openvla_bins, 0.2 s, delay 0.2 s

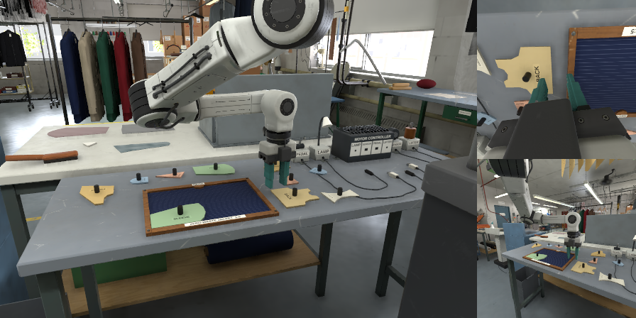R 110 66 935, 0 94 33, -90 14 -42, 38. Base. Camera 1295, 1 -94 -33

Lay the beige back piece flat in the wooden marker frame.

137 130 133 128 128 128 102 128 128 128
